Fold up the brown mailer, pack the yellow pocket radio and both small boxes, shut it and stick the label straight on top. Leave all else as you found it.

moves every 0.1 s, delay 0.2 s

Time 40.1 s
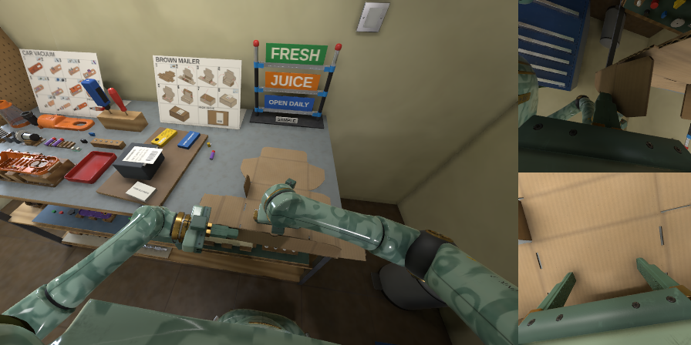C550 R515635314504596526599501484110e581589276 L486621299595531497503500600000e393599240 E508550

L497503482501499496500e501500477
L496507479500500496500e502501475
L496510481
L493513486500503500500
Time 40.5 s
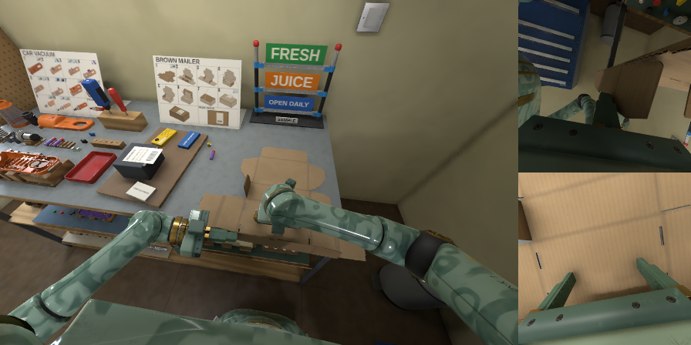C550 R515635314504596526599501484110e581589276 L485622295596527498502500600000e393598237 E508550

L490515491500505502500
L487515496500506503500
L486513500500506504500
L484511503500506504500
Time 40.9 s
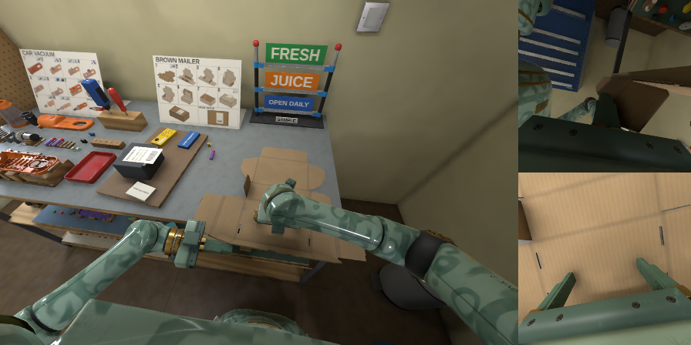C550 R515635314504596526599501484110e581589276 L483626290596528495506500600000e392597232 E508550

L484510504500506504500
L490506503500504503500
hold
hold
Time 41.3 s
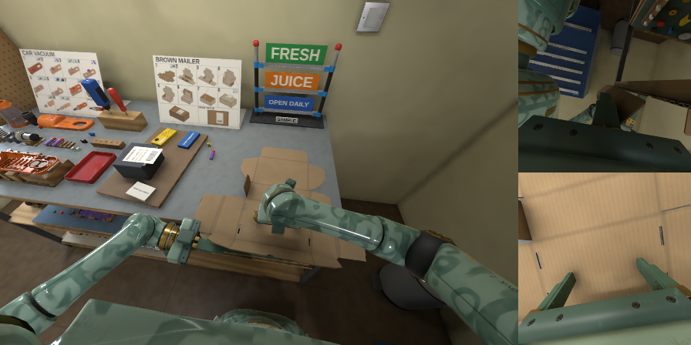C550 R515635314504596526599501484110e581589276 L475632291593534486515500599000e389595237 E508550

hold
hold
hold
L501501500
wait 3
